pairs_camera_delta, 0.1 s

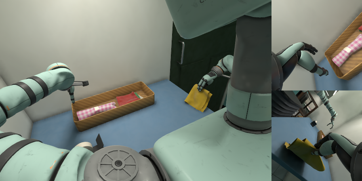R 378 -6 828, -32 80 51, -87 -3 -49, 0, tips 12 32 106, 17 44 106, 5 42 107. L -300 22 671, -7 76 65, 43 61 -66, 68, tips 13 1 105, 18 -80 105, 3 -80 105. Base. Camera 1370, -8 -83 -56

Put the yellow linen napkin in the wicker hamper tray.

R: position x=-11 y=-14 z=-12 rotation rx=+0.7 ry=+1.2 rz=-0.9 thumb thumb_x=+4 thumb_y=+27 thumb_z=-11 index index_x=-1 index_y=-15 index_z=-7 middle middle_x=-1 middle_y=-10 middle_z=-6 | L: position x=+0 y=+0 z=+0 rotation rx=+0.0 ry=+0.0 rz=+0.0 grip=+1 thumb thumb_x=+0 thumb_y=+0 thumb_z=+0 index index_x=+0 index_y=+0 index_z=+0 middle middle_x=+0 middle_y=+0 middle_z=+1 | base forward=+0 left=+0 turn_left=+0.0
